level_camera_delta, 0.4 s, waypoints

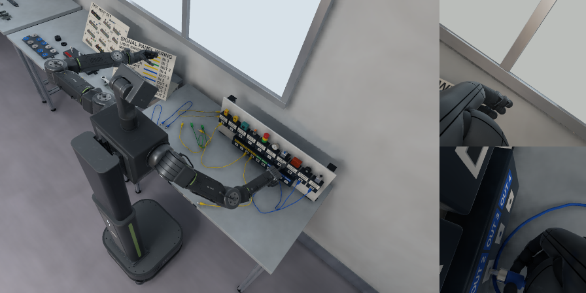R 461 1342 836, -7 60 80, 51 71 -49, 2, tips 13 28 90, 15 49 91, 5 38 53, -8 35 47, -18 35 43. L -235 1004 1326, 96 26 -11, -12 0 -99, 81, tips 13 10 103, 18 -89 104, 3 -90 105, -11 -90 102, -24 -88 86. Base. Camera 1390, 10 79 60, 99 -13 0

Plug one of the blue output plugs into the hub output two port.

R503500504500500500498t502510496i502490495m500500500r500500500l500500500 L500500500500500500500t500500500 B500500500
